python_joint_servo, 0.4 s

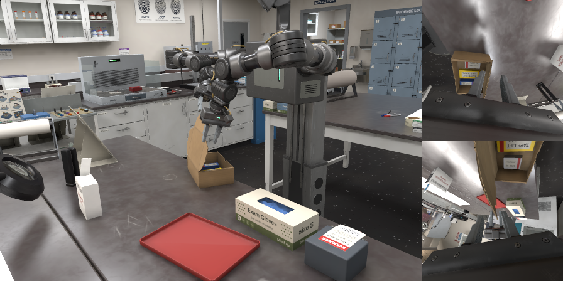R joints 93 38 -95 144 -49 -38 96, 435 -64 302, 45 62 -64, -88 23 -41, 38. L joints 101 31 -109 112 -56 -3 64, 523 129 229, 16 -30 -94, 94 -24 24, 34. Torso joints 938. Base. Camera 1117 1215 582, -46 -84 -28, -87 49 -4
right.servo_j([1.619, 0.658, -1.664, 2.507, -0.860, -0.672, 1.683])
right.gripper.move(0.038)
left.servo_j([1.761, 0.540, -1.896, 1.952, -0.969, -0.046, 1.118])
left.gripper.move(0.034)
torso.move(0.938)
base.move(0.000, 0.000, 0.000)

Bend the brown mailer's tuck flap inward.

right.servo_j([1.513, 0.647, -1.649, 2.412, -0.806, -0.683, 1.551])
left.servo_j([1.707, 0.498, -1.911, 1.887, -0.954, -0.061, 1.080])
